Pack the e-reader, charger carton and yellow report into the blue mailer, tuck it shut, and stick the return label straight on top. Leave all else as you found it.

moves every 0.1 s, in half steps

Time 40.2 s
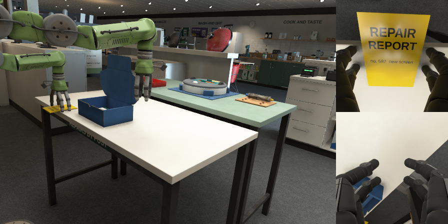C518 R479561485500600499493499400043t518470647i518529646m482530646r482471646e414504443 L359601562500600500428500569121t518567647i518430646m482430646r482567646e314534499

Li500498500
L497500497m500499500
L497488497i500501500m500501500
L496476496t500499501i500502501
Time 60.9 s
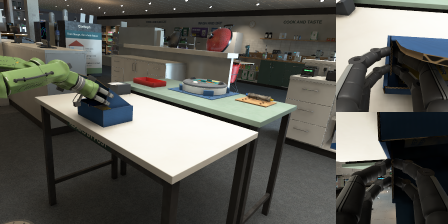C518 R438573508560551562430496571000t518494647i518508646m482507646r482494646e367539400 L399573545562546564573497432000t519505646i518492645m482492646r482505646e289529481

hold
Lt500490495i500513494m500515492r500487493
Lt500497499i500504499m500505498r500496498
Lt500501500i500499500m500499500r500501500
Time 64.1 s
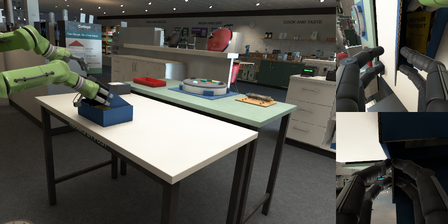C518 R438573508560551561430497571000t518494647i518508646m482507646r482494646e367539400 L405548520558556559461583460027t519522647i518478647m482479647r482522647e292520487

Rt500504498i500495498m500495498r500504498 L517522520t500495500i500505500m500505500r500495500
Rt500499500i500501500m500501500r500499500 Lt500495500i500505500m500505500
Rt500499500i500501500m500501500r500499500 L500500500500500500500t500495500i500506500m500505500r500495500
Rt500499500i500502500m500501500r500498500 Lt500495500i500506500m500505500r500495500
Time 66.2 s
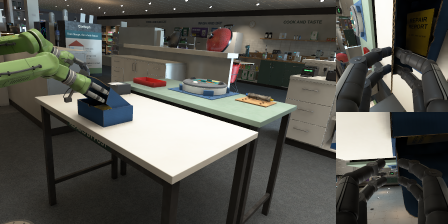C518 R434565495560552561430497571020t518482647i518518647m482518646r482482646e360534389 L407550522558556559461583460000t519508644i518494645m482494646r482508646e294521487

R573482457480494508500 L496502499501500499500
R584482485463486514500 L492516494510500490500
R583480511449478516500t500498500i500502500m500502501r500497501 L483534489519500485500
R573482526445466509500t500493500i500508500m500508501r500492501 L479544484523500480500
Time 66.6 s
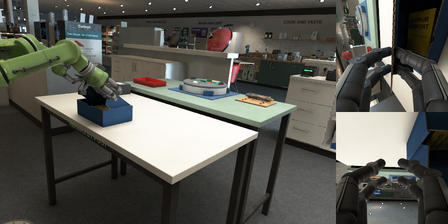C518 R450562490549570552423507563021t518481647i518518647m482518646r482482646e365536407 L405553521561549563466587465000t519508644i518494645m482494646r482508646e290523487

R558488533446454499500t500493500m500508500 L479546484523500478500
R542494537449438488500 L482548484524502476500
R531496540455428480500 L483550486523502478500
R525500540458422474500m500501500 L485550487521500479500
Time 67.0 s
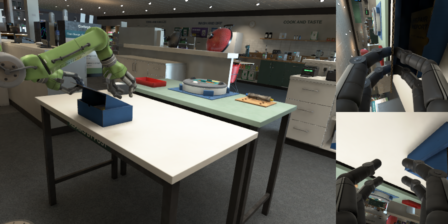C518 R460561498535584541407529520035t518474647i518526647m482526646r482475647e383534424 L401562518567528569481596480000t519508644i518494645m482494646r482508646e286528490

R525500540459422473500 L487550487523500480500
R525502540461422474500 L489550489523500480500
R525502540461420474500 L490548490520500480500
R525502540463418477500 L493532493513500487500
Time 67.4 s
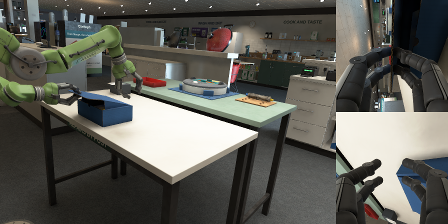C518 R465562506530589534420543457036t518474647i518526647m482526647r482474647e393529434 L399572515569507572495600495000t519508644i518494645m482494646r482508646e289535491

R525500540466416480500
R525500537469416480500 L499500499501500499500
R524500538470414481500
R524500538470414484500
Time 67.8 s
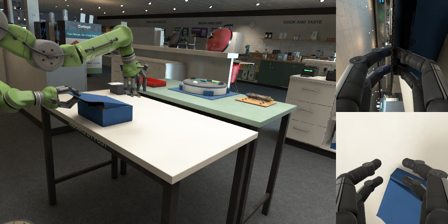C518 R471563515524593528468535412036t518474647i518526647m482526647r482474647e403523444 L399573515570504572498600497000t519508644i518494645m482494646r482508646e290535491

R524500538470414484500
R514506545473414484500
R501512555475416486500
R475524569479418490500
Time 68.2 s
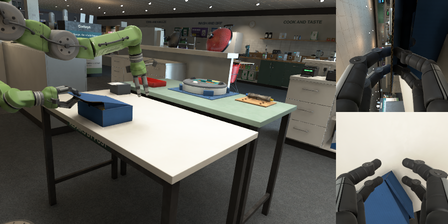C518 R474565525518596521530515406036t518474647i518526647m482526647r482474647e410514455 L399573515570504572498600497000t519508644i518494645m482494646r482508646e290535491

R452532583483418494500
R438542591487420496500
R434546590490424498500
R444560566494446500500
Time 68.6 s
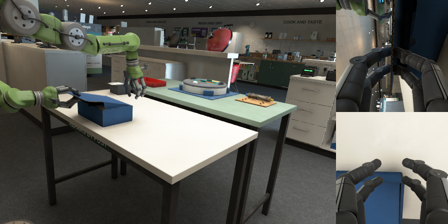C518 R462573543509598518578504437036t518474647i518526647m482526647r482474647e412507469 L399573515570504572498600497000t519508644i518494645m482494646r482508646e290535491

R460570536497472500500
R472562505
R476536487
R485518484
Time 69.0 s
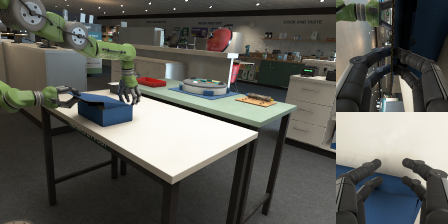C518 R456585547507598517585503447036t518474647i518526647m482526647r482475647e410508473 L399573515570504572498600497000t519508644i518494645m482494646r482508646e290535491

hold
hold
Rr500498500
L500502500
Rr500497500 L500514503510500493500
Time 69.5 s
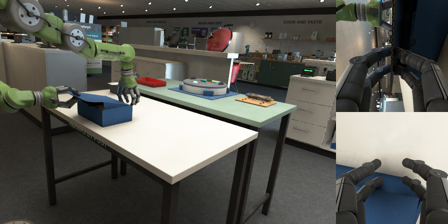C518 R455585547507598518585504447036t518474647i518526647m482526647r482476647e410508472 L398573515570504572498600497000t519508644i518494645m482494646r482508646e290535491

L501526504520500483500
L506524509520500480500
Rr500496500 L513512513519500482500
L518500516514500486500
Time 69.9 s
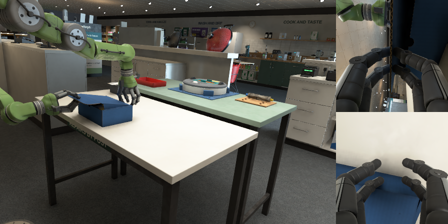C518 R456585547507598518585503447036t518474647i518526647m482526647r482477646e410508472 L399577516569485571510599511000t519507644i518494645m482494646r482507646e296539489

L521492519510500490500
R490510490r500493501 L525484523509500492500
Rr500491502 L529478524510500490500
Rr500488502 L532478524510500490500
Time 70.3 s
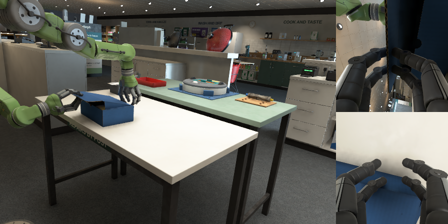C518 R457584548508598518584503446036t518474647i518526647m482526647r482483645e411508472 L401574519568475569517597518000t518505643i518491645m482492646r482505644e300541487

Rr500484503 L535478527507500490500
Rr500482503 L536480529504500493500
Rr500481503 L535484530r500486494
Rr500480503 L534488531
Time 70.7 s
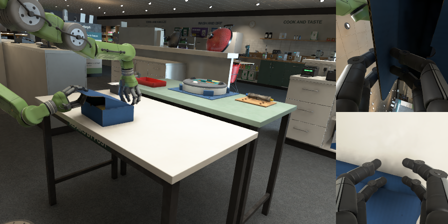C518 R457584547508598518584503446036t518474647i518526647m482526647r482482645e411508472 L406570523566469568522595522000t519503642i518490647m482490648r482503642e305541486

Rr500479503 L529494530i500517492m500519491r500489496
Rr500478502 L524498521t500499500i500507497m500508497r500496499
Rr500477502 L515500513t500501500i500501500m500501500r500501501
Rr500476502 Lt500502501i500500499m500500499r500503501
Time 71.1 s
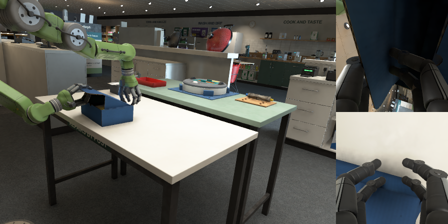C518 R457584547508598518584503446036t518474647i518526647m482526647r482479646e411508472 L409569527567469568522595522000t518502641i518487647m482487648r482502642e307541486

Rr500476502 Lt500503501i500500499m500500499r500503501
Rr500477502 Lt500503500m500500499r500503500
Li500501500
L501508504496498504500t500502500i500501500m500499500r500502500
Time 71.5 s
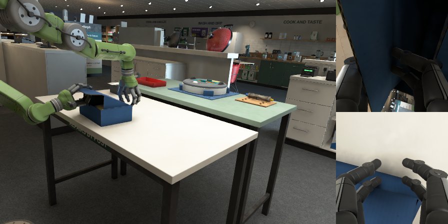C518 R456584547507598518585504447036t518474647i518526647m482526647r482470647e410508472 L410569527567470568521595521004t518506642i518485646m482486647r482506643e307541486

Rr500484501 L500518503490498510500t500503500i500499500m500498500r500503500
Rr500487501 L501518501484498515500t500509503i500497500m500494500r500509503
Rr500490501 L501510501480500520500t500511504m500495499r500511504
Rr500494500 L500506500477500522500t500513504i500494500m500493499r500512503
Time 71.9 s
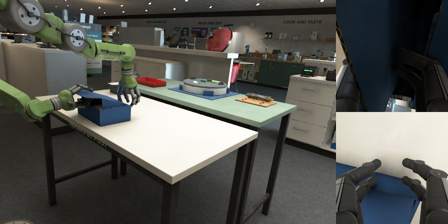C518 R456585547506598518585504447036t518474647i518526647m482526647r482463648e410508472 L410572527569484571511599511015t518514644i518483647m482482647r482513645e303540486

Rr500498500 L497506500476500524500t500506502r500508502
Rr500501500 L496504499473500527500t500504501i500493500r500510502
Rr500502500 L494502497470500529500t500502500i500494500m500499500r500511502
Rr500504500 L494500494469500531500t500503500i500496500m500498500r500514501
